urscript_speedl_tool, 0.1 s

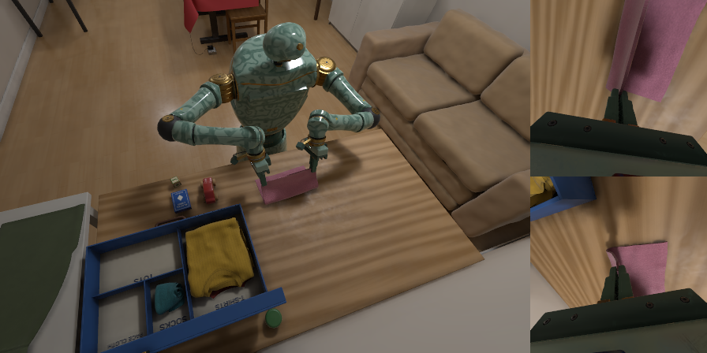R 23 820 505, 23 92 -31, -31 37 88, 3. L 232 827 581, 4 92 -38, -35 37 86, 3. Base. Camera 1677, 3 84 54, 100 -4 0

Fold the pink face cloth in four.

speedl(in_tool([0.007, 0.093, 0.035, 0.20, -0.03, -0.01]), a=5) # right
rq_move(253) # right
speedl(in_tool([-0.008, 0.088, 0.032, 0.15, 0.00, 0.02]), a=5) # left
rq_move(248) # left
set_base([0.000, 0.000, 0.00])
